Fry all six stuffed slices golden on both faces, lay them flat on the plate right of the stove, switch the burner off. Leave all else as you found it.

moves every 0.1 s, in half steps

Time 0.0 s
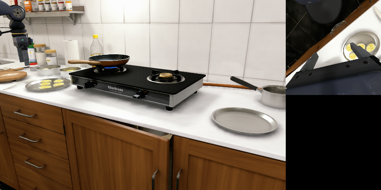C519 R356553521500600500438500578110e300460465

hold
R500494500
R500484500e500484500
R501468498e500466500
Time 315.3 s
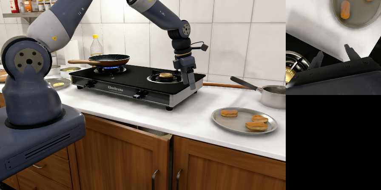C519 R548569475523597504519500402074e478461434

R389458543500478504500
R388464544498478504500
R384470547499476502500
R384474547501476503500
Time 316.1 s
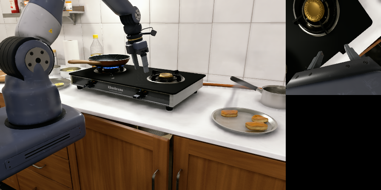C519 R497557496518598510553499415074e450445434

R387480546500476504500
R384480547498476504500
R383480549499476502500
R384480547499476502500
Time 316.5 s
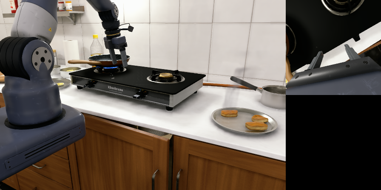C519 R472552506515598512567499426074e439443435

R387478546501476503500
R387480546501478503500
R386480548499478502500
R386482548499476502500
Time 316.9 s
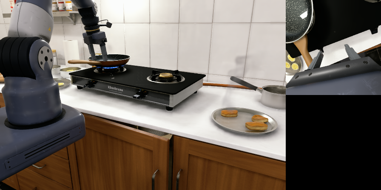C519 R446548517512598514579499439074e430443438

R387484546498476504500
R387492546498476504500
R389506547499476502500
R392522545499478502500
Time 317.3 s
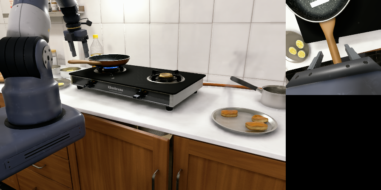C519 R421547528508599514589499455074e421447444

R398538543501478503500
R401552540501478503500
R401562540499480502500
R401566540499480502500
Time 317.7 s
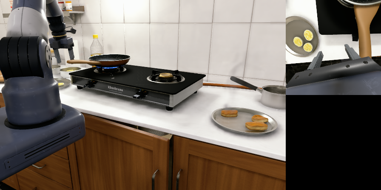C519 R398558537505599514595499469074e412457456

R404566540502480501500
R403566541502480501500
R403566541499480502500
R406566540499480502500
